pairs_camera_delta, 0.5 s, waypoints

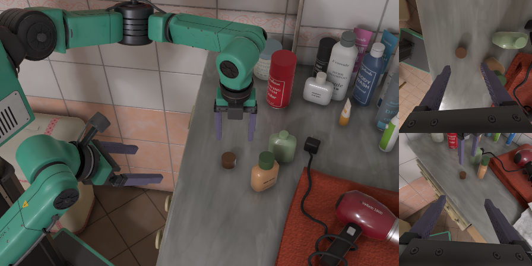R -111 61 925, 61 7 79, 60 60 -53, 79. L 81 5 1082, 4 64 77, 100 3 -8, 61. Camera 960, -3 -64 -77

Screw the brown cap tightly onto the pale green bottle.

R: position x=+0 y=+0 z=+0 | L: position x=-11 y=+16 z=+34 rotation rx=-1.2 ry=-26.8 rz=-31.3
